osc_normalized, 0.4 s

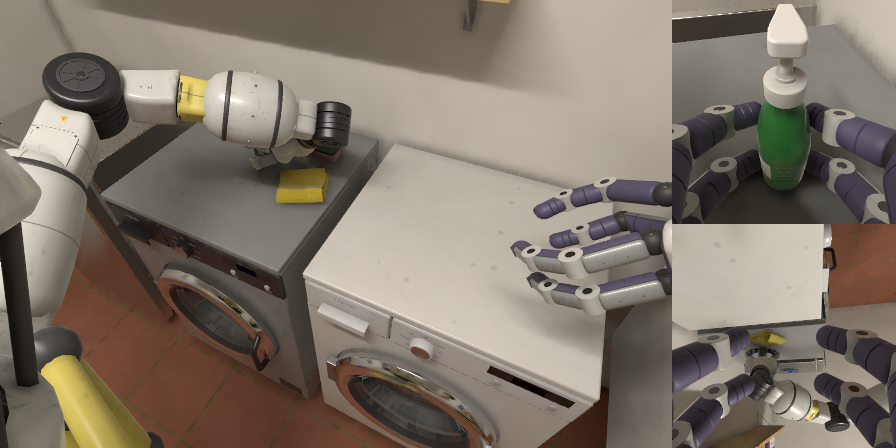R 711 -97 249, -6 77 -64, -100 -8 0, 70, tips 29 -48 235, 29 47 235, -29 47 235, -29 -48 235. L 774 686 46, 1 85 -53, 100 -1 0, 40, tips 29 32 234, 29 -33 234, -29 -36 234, -29 34 235. Camera 230 -129 704, 49 48 -73, 67 -74 -4

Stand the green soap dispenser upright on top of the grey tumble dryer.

[0.000, 0.000, 0.000, 0.000, 0.000, 0.000, 0.31, 0.000, 0.000, 0.000, 0.000, 0.000, 0.000, 0.000, 0.000, 0.000, 0.000, 0.000, 0.000, 0.001, 0.000, -0.003, 0.000, 0.000, 0.000, 0.76, 0.000, 0.000, 0.000, 0.000, 0.000, 0.000, 0.000, 0.000, 0.000, 0.000, 0.000, 0.000]
